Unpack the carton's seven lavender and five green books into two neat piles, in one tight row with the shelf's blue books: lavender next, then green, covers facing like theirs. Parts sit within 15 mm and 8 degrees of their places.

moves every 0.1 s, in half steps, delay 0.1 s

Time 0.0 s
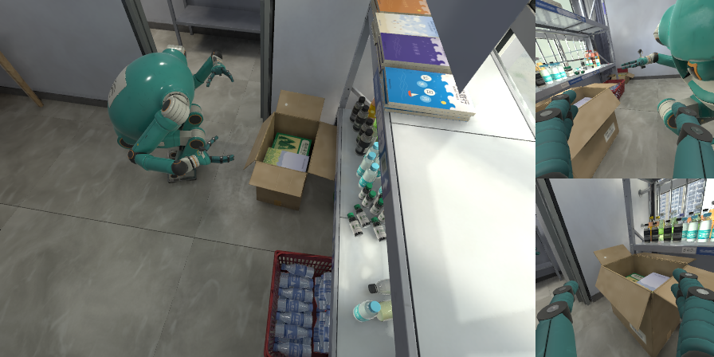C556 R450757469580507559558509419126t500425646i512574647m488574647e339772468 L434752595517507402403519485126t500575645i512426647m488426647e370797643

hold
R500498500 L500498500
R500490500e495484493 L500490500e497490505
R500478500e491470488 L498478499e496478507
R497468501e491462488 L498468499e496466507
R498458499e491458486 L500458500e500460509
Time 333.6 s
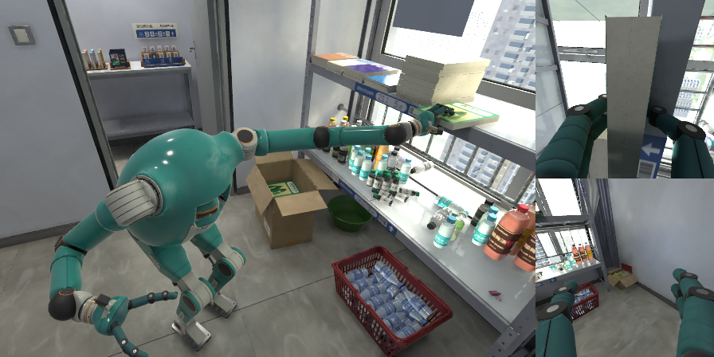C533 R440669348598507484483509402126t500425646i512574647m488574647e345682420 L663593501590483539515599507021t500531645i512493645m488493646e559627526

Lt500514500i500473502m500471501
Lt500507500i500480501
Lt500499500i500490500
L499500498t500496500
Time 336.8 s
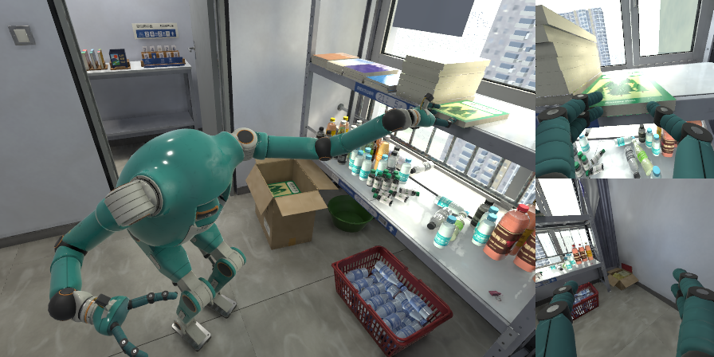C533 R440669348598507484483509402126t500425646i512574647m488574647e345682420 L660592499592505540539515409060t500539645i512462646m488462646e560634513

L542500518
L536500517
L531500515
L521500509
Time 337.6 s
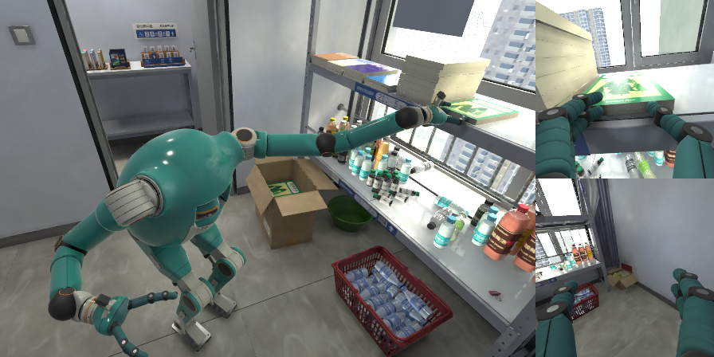C533 R440669348598507484483509402126t500425646i512574647m488574647e345682420 L668592502592505540539515409060t500539645i512462646m488462647e560631512

L416510461499506503500
L430520467503510505500
L452528474509512509500
L474524485509510509500
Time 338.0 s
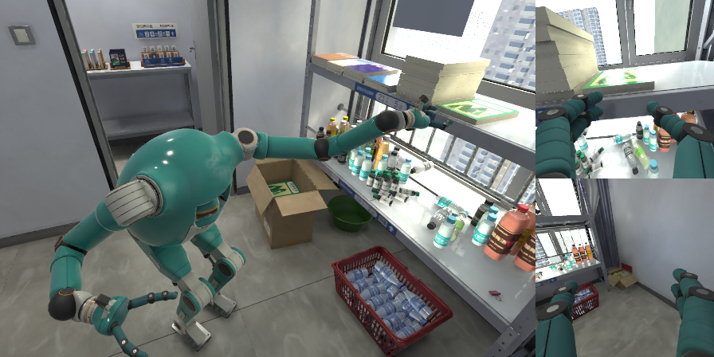C533 R440669348598507484483509402126t500425646i512574647m488574647e345682420 L653594495593506535534516407060t500539645i512462646m488462647e559638517

L490510494
hold
hold
L497504499503502501500
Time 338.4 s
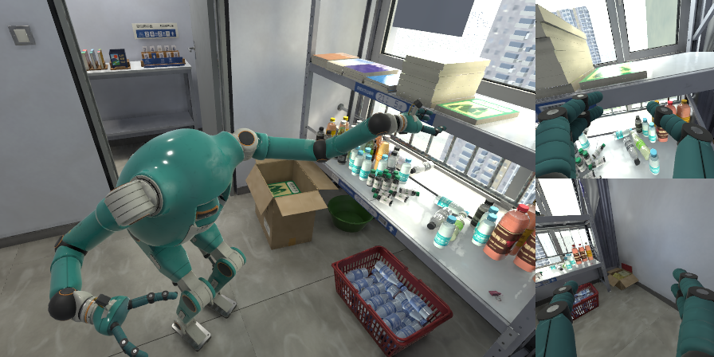C533 R440669348598507484483509402126t500425646i512574647m488574647e345682420 L649597493595508531529521407060t500539645i512462646m488462647e559640520

L486514491507508505500
L475526484511512508500
L470532482514516509500
L470536482515518510500
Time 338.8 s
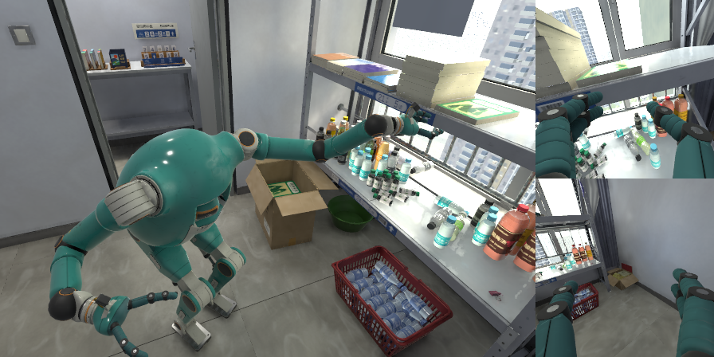C533 R440669348598507484483509402126t500425646i512574647m488574647e345682420 L646600491596510527524526406060t500539645i512462646m488462647e558642522

L472538481515518510500e489514535
L472538481516518509500e489510538
L471540479516520509500
L472538481516520509500
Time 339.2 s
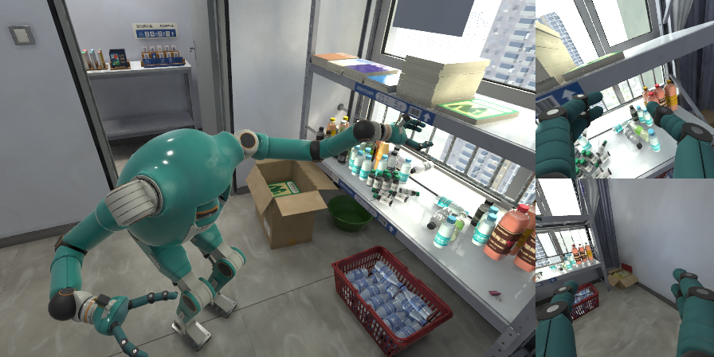C533 R440669348598507484483509402126t500425646i512574647m488574647e345682420 L640608487598514515508539408060t500539645i512462646m488462647e556646530

L473538480516520509500
L473538480515520508500
L472538481515520508500
L472538481517520507500
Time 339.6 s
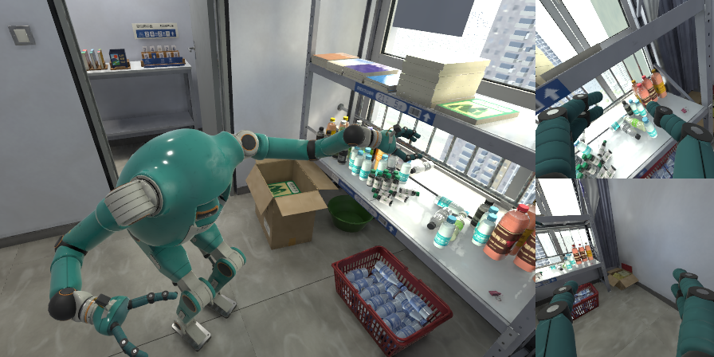C533 R440669348598507484483509402126t500425646i512574647m488574647e345682420 L632618482598519500490551414060t500539645i512462646m488462647e552650539

L472538481516520505500e485500535
L472538481516520505500e484502534
L472538481516520505500e486502528
L473538480516522505500
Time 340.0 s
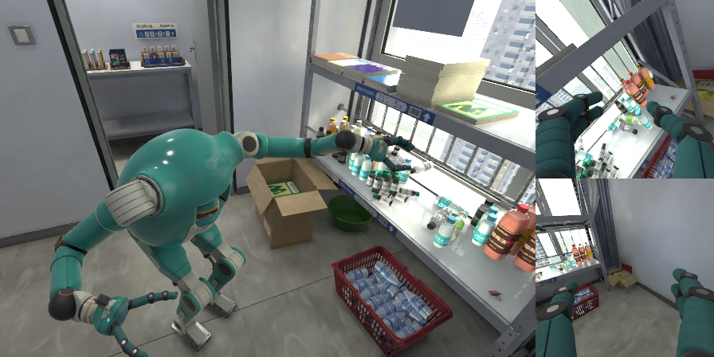C533 R440669348598507484484509402126t500425646i512574647m488574647e345682420 L627625478597523489477559423060t500539645i512462646m488462647e549650544

L474540482518522504500
L472538481518522504500
L472538481517522502500
L472538481517522502500
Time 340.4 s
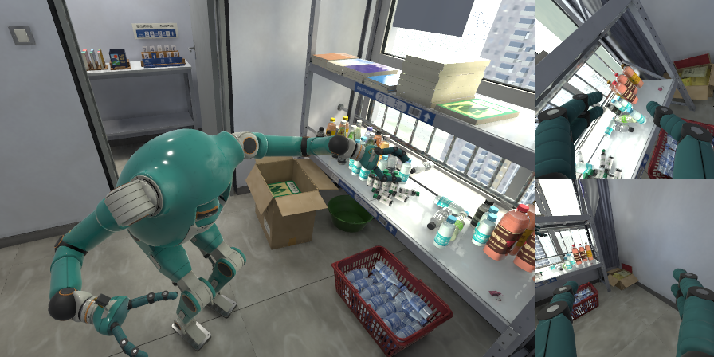C533 R440669348598507484483509402126t500425646i512574647m488574647e345682420 L620635473593528475462569438060t500539645i512462646m488462647e545651552

L472538481517522502500
L472538481517522502500
L473538480516522500500
L473538480518522499500e490486519
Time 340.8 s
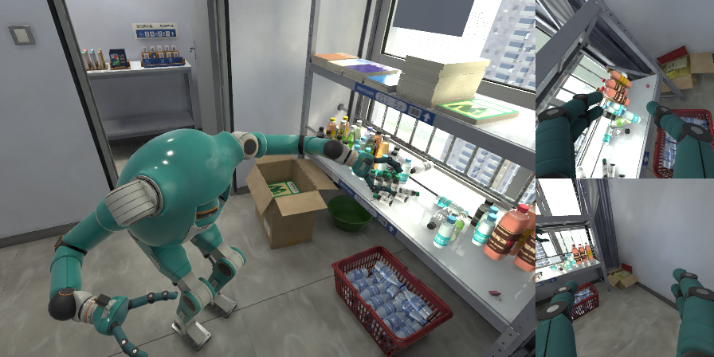C533 R440669348598507484483509402126t500425646i512574647m488574647e345682420 L613643468587533464453576455060t500539645i512462646m488462647e542650556

L472538481518524499500
L473538483516524500500
L472538481515522499500
L472538481517522498500
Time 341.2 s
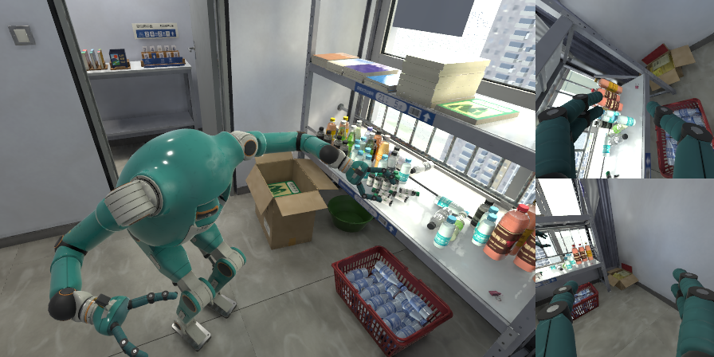C533 R440669348598507484483509402126t500425646i512574647m488574647e345682420 L607651464581537455448580471060t500539645i512462646m488462647e540648560

L473538480517524498500
L473538480517524498500
L472538481516524496500
L472538481516524496500
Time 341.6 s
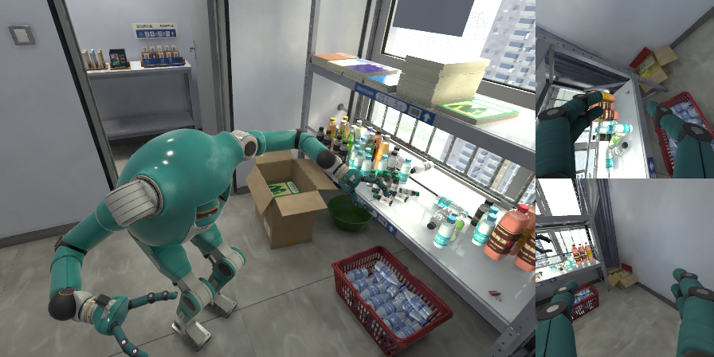C533 R440669348598507484483509402126t500425646i512574647m488574647e345682420 L601659460574541447447584491060t500539645i512462646m488462647e539647562

L472538481516524496500
L473538480516524496500
L474540482513526495500
L474538482513526495500e501484502
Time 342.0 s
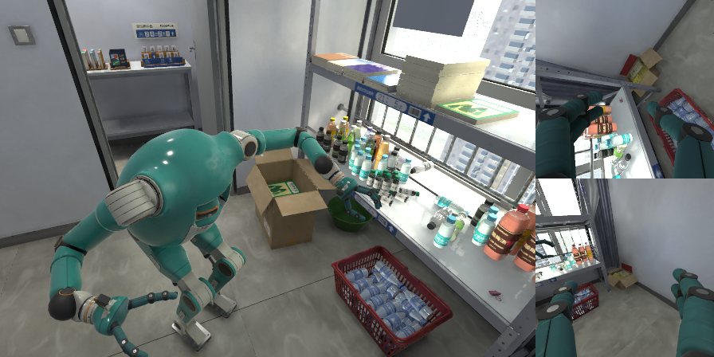C533 R440669348598507484483509402126t500425646i512574647m488574647e345682420 L595668455565546439450586511060t500539645i512462646m488462647e538645563

L472538481515524494500e505484497
L472536481515524494500
L472538481514526492500
L473538480514526492500
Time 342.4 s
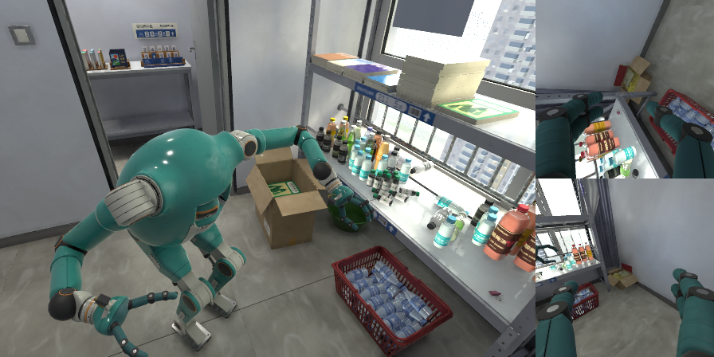C533 R440669348598507484483509402126t500425646i512574647m488574647e345682420 L587677450554550432460586531060t500539645i512462646m488462647e539642562

L473538480514526492500
L475534484512524493500
L485522490507514496500
hold
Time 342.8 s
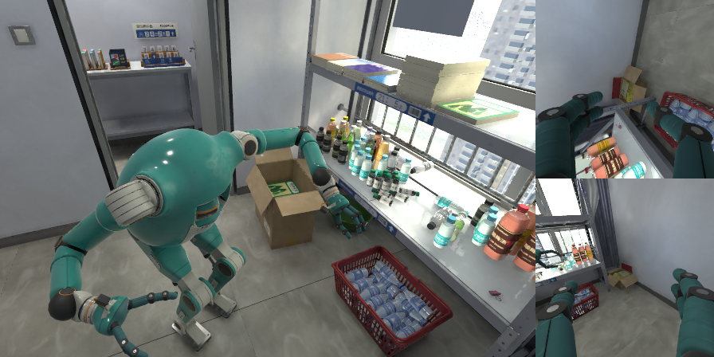C533 R440669348598507484483509402126t500425646i512574647m488574647e345682420 L582684446545553428471585545060t500539645i512462646m488462647e541643561

hold
hold
B499501501
B498504503
B495508506
